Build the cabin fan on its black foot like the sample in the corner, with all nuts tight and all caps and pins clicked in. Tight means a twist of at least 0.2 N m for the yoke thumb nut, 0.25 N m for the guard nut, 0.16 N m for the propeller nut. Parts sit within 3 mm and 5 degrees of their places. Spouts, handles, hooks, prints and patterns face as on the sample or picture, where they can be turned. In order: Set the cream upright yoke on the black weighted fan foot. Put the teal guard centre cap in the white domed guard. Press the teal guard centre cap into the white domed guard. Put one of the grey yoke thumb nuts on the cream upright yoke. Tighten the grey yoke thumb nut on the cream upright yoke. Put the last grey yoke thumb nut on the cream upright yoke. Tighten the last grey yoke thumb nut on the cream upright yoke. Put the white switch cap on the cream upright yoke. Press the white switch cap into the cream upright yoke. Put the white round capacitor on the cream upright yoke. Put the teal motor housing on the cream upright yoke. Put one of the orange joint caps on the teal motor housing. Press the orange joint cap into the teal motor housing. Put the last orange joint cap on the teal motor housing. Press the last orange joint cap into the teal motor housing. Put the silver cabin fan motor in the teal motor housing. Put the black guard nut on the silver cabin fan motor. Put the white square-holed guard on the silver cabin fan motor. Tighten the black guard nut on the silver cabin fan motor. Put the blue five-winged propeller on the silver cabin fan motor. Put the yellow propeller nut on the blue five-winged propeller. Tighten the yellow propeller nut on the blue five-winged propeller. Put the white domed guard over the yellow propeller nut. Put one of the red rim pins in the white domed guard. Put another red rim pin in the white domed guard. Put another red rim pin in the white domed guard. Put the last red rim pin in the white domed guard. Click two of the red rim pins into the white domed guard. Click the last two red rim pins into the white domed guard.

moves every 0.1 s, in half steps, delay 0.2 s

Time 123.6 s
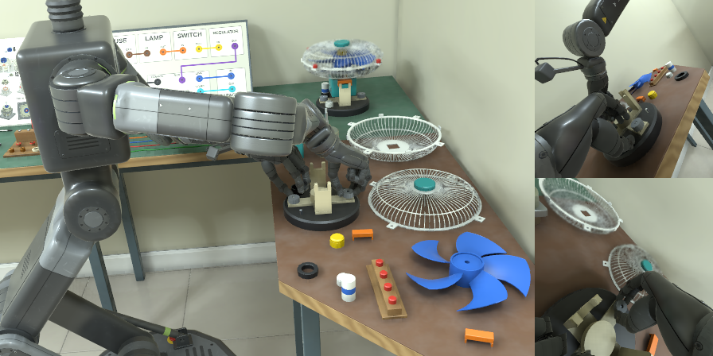C528 R536660529500600501599500511016t515530624i524560625m506562625r490543556l478542551e495585455 L506660533545582466435557550029t515475624i524431625m506431626r490460566l479461560e417648619

R498500499500604500500
R498500499499602502500
R496500500499602502500 L495514497t504519501
R496500500497600501500e498512583
R496500500500602500500e496496582
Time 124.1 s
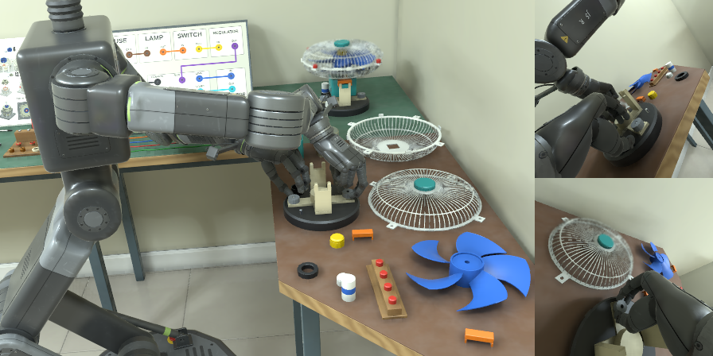C528 R536660529500600501569501427016t515530624i524560625m506562625r490543556l478542551e497591476 L506659533545582466435557550029t515475624i524431625m506431626r490460566l479461560e417648619

R496500500500602500500e494490579
R496500500500602500500e489498574
R497500501500600500500e485506568
R497500501502600501500
R497500501502600501500
